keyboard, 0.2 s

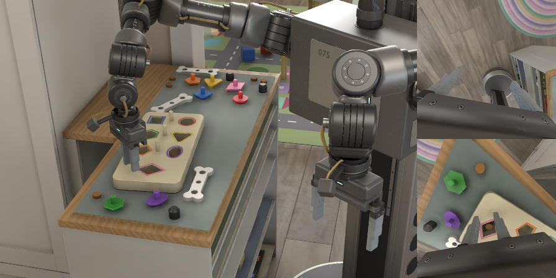R -233 947 1503, 0 100 0, -56 0 83, 31. L 212 765 980, 0 100 0, -67 0 75, 110. Base. Camera 1024, -2 51 86, 100 4 0

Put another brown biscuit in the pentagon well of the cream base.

R> a38 f4 s20 q3
